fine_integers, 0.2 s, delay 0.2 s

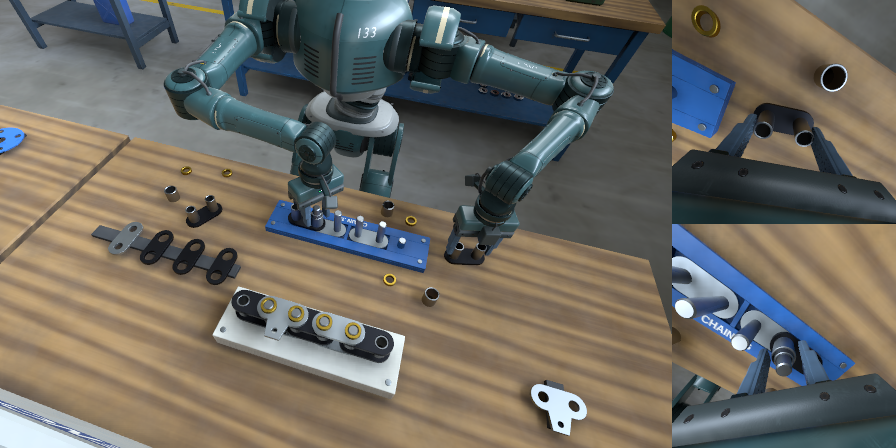R 423 46 50, 1 0 -100, 77 -63 0, 40. L 395 396 37, -1 0 -100, -27 96 0, 74. Base. Camera 908 215 673, -60 -15 -78, -29 96 4
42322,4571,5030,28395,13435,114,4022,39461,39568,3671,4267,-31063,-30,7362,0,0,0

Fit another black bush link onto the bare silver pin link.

42327,4568,7412,28394,13435,113,4022,39465,39430,5471,4278,-31074,-22,6278,-1,0,0
